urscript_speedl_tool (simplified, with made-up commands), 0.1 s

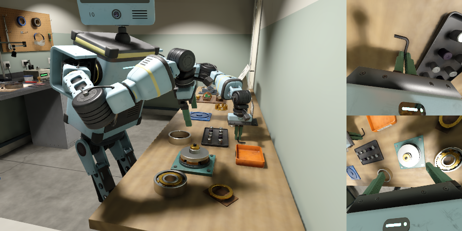R 68 253 838, 21 95 24, -23 29 -93, 110. L 331 463 1125, 0 100 0, -99 0 12, 6. Base. Camera 478, 0 30 96, 100 0 0

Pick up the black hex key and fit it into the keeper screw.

right: speedl(in_tool([-0.021, -0.048, 0.074, -0.40, -0.18, -0.06]), a=5)
right: rq_move(0)
left: speedl(in_tool([0.000, 0.000, 0.000, 0.00, 0.00, 0.00]), a=5)
left: rq_move(255)
set_base([0.000, 0.000, 0.00])
